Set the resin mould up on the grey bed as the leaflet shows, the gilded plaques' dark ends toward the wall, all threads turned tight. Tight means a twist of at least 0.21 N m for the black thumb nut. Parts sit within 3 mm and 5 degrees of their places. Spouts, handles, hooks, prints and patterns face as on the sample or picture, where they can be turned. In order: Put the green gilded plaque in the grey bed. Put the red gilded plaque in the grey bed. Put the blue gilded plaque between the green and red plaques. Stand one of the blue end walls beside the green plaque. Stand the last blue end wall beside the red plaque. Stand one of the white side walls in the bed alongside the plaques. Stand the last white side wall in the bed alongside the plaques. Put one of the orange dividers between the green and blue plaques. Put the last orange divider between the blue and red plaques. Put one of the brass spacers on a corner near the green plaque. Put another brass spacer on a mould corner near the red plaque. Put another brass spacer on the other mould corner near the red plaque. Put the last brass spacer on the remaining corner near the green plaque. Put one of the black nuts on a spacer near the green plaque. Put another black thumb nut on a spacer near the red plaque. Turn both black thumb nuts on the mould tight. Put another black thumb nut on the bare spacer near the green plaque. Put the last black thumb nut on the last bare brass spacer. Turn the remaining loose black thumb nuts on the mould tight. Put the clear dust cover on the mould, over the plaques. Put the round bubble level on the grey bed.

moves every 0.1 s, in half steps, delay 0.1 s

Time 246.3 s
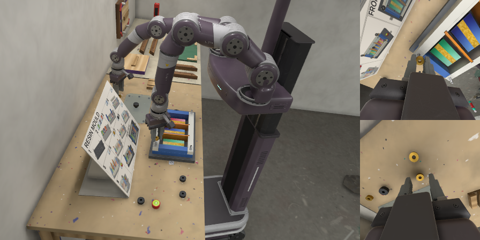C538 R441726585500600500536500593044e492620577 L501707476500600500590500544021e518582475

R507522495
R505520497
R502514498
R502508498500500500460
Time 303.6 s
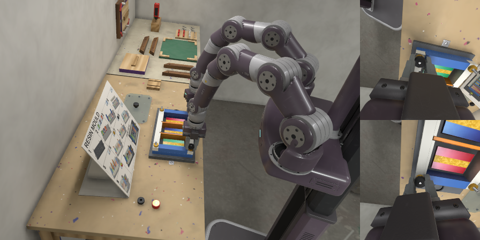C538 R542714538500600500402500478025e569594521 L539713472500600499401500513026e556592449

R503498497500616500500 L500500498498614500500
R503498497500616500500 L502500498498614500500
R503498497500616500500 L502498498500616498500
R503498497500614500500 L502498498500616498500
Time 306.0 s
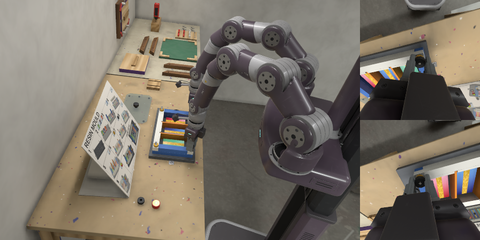C538 R542715538500600500476500403025e569594521 L539713471500600499445499416025e556592450

hold
R503498497500500500512 L500498498500500500512
hold
R500498498500496500500 L500500498500496500500
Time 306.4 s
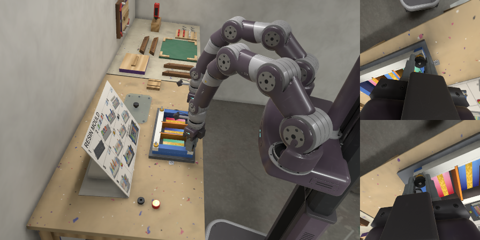C538 R542715538500600499469499405038e569594521 L539713472500600499440499420038e556592449

R500498500500458500500 L500500498500462500500
R500498498502414500500 L500498498500418500500
R500496498502390502500 L503498497500394500500
R500496498500384500500 L503498497500390502500
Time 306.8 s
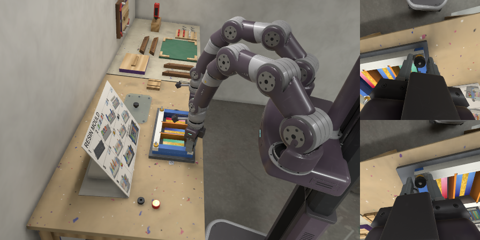C538 R542715538500600500500500400037e569594521 L539713472500600499466499406037e556592450

R500498498500384500500 L500498498500390502500
R500498498500384500500 L500498498502390500500
R502498498500384500500 L501498496502390500500
R500498498500384500500 L500498498500390500500
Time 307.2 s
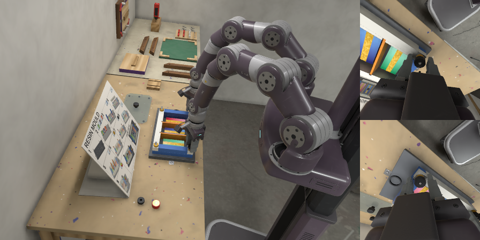C538 R542715539500600500577500436037e569594521 L539713472500600499547499412037e556592449

R501498496500384500500 L502498498500390500500
R501498496500384500500 L502498498500390500500
R502498498500384500500 L501498496500388500500
R502496498500384500500 L501500496500388502500
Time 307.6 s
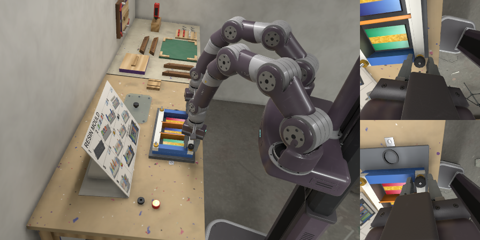C538 R542715538500600500598500519037e569594521 L539713472500600499597500476037e556592449

R500496498500384500500 L502500498500390502500
R500498498500384500500 L502498498502390500500
R500498498500384500500 L500498498502390500500
R503498497500384500500 L500498498500390500500
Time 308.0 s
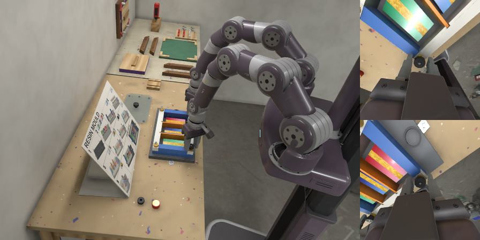C538 R542715539500600499548501588037e569594521 L539713472499600499583501556037e556593449

R503498497502384500500 L503498497500390500500
R500498498502384500500 L503498497502390500500
R500498498500384500500 L500498498502390502500
R500498498500388500500 L500498498500388500500
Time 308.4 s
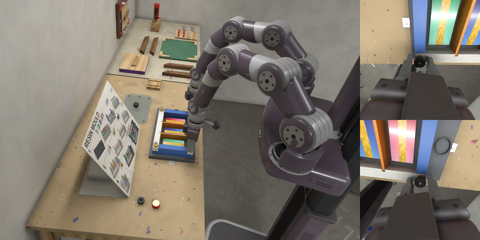C538 R542715538500600500463500593037e569594521 L539713472500600499514501599037e556593449

R502498498500424500500 L502498498500388500500
R502498498500470500500 L501498496500390500500
L501498496502390502500
R501496496 L500500498502394502500
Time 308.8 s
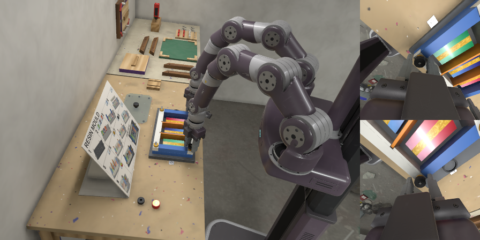C538 R542715539500600499419500559037e569594521 L539713471500600499435501576037e556593449

L502500498500428500500
R500498498500500500485 L502498498500470500485
hold
hold
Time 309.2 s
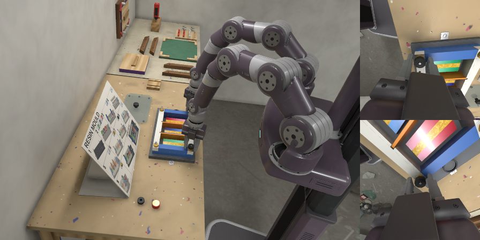C538 R542715538500600499419501559027e569594521 L539713472500600499405500532027e556593449

hold
R500498498500502500495 L500498498500504500495
R500498498500536500500 L500498498500538500500
R500498498500582500500 L500498498500582500500
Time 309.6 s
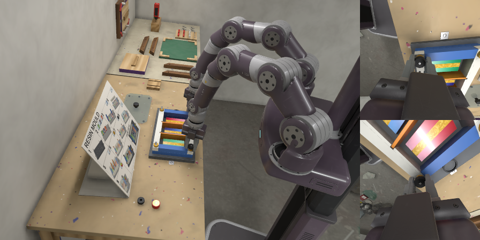C538 R542715538500600499421501562027e569594521 L539713472500600499407500537027e556593449

R500498498500604500500 L500498498500604500500
R500498498500608500500 L501498496500610500500
R502498498500610500500 L501498496500610498500
R502498498500610500500 L500498498498610498500
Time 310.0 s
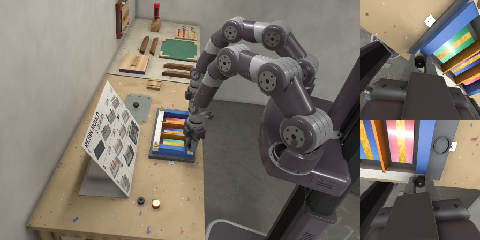C538 R542715538500600499487501599027e569594521 L539713472499600499459500591027e556593449

R502498498500608500500 L501498496498610500500
R500498498500608500500 L500498498500610500500
R500498498500610500500 L500498498500610500500
R500498498500610500500 L500498498500610500500
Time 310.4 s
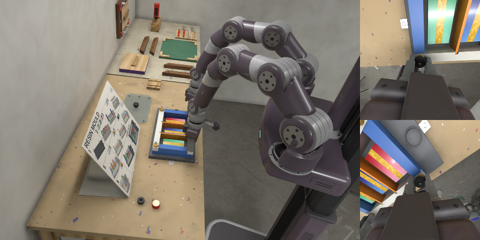C538 R542715538500600500564501577027e569594521 L539714472500600499540501592027e556593449

R500498498500608500500 L500498498500610500500
R500498498500608500500 L500498498498610500500
R500498498500610500500 L500498498498610500500
R500498498500610500500 L500498498500610500500
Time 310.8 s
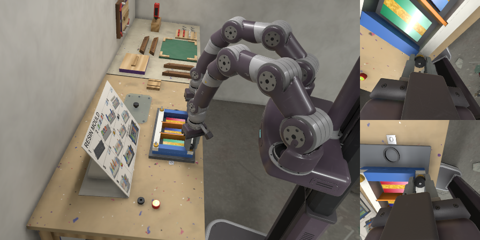C538 R542715539499600500600501505027e569594521 L539714472500600499595501532027e556593449

R500498498500610500500 L500498498500610500500
R500498498500606500500 L500498498500610500500
R501498496500572500500 L500498498500610500500
R500498498500530500500 L501498496500608500500
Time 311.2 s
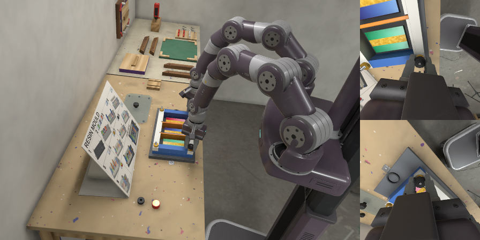C538 R542715538500600500575500433026e569594521 L539714472499600499587500451027e556593449

L501498496500572500500
L500498498500530500500
hold
hold
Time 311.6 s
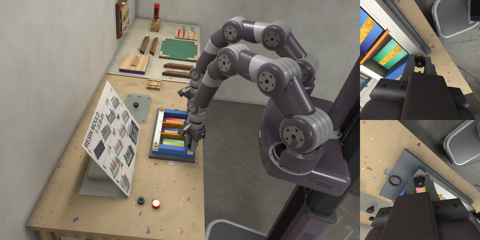C538 R542715538500600500570500429025e569594521 L539714471499600499559500420026e556593449

hold
hold
L502498498
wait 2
R500498498500532500500 L502498498500532500500
R500498498500558500500 L502498498500558500500
R500498498500544500500 L502498498500544500500
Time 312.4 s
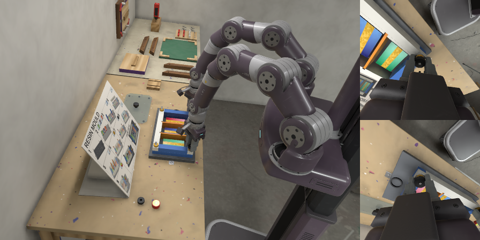C538 R542715538500600499559499419027e569594521 L539714472499600499546499411027e556593449

hold
hold
hold
R500498498502532500500 L500498498500532500500
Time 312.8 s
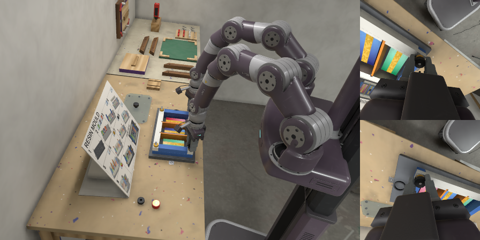C538 R542715538500600499548499412027e569594521 L539714472499600499535499406027e556593449

R502498498502558500500 L500498498500558500500
R502498498500544500500 L500498498500544500500
hold
hold
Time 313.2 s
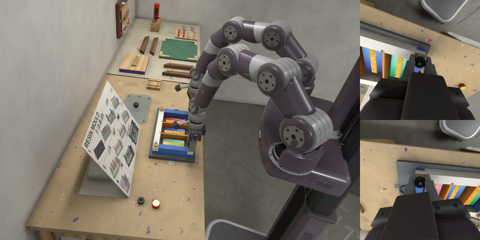C538 R542715538500600499522499402027e569594521 L539714472499600499507499400026e556593449

R500498498
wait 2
R500498498500530500490 L500498498500530500490
R500498498500556500500 L500498498500556498500
R500498498502542500500 L502498498500542498500
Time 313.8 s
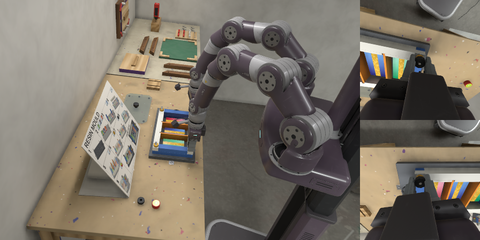C538 R542715538500600499506499400025e569594521 L539714472499600499492499400025e556593449

R502498498502516500500
hold
hold
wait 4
R504498501
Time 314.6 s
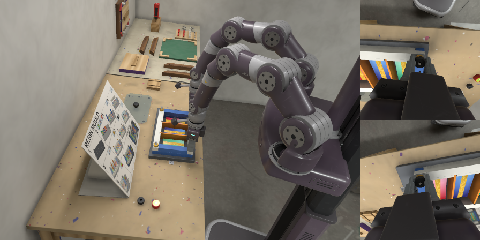C538 R542715538500600500495500400025e569594521 L539714472500600499481499402025e556593449

hold
hold
R502498498500500500500
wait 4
R502498498
hold
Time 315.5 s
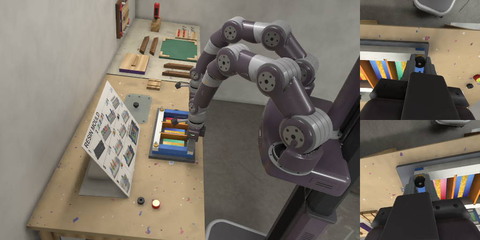C538 R542715538500600500495500400025e569594521 L539714472500600499480499402025e556593449

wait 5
R502498498500500500513
hold
hold
hold
R500498498500496500500
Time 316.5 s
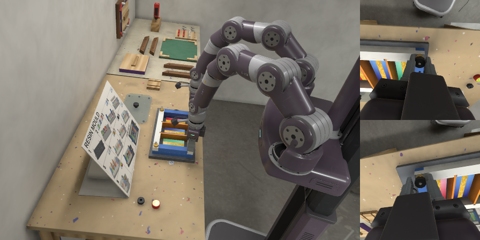C538 R542715539500600500495500400038e569594521 L539714472500600499480499402025e556593449

R500498498500470500500
R502498498500440502500
R502496498500422502500
R502496498500420500500
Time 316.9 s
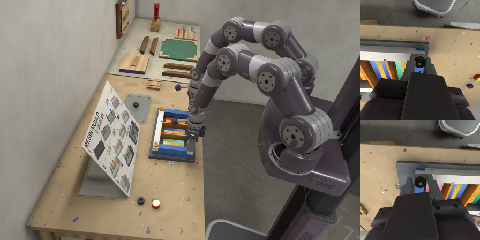C538 R542715539500600499525499403038e569594521 L539714472500600499480499402025e556593449

R503496497500448500500
R503498497500482500462
R502498498
hold
